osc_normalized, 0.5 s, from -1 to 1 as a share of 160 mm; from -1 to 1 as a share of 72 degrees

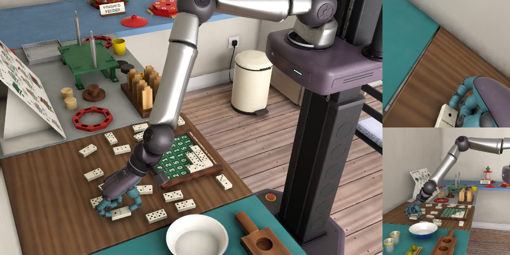R 697 113 14, 0 0 -100, 100 -8 0, 28, tips 16 17 107, 16 77 108, 6 44 68, -10 40 61, -21 40 55. Base. Camera 910 896 869, -38 -72 -58, -89 45 3

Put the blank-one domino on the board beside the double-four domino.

[-0.594, -0.289, 0.118, 0.003, -0.003, 0.506, 0.72, 0.000, 0.000, 0.000, 0.000, 0.000, 0.000, 0.000, 0.000, -0.021, 0.000, 0.007, -0.009, -0.005, 0.000, -0.020, 0.000, 0.000, 0.000]
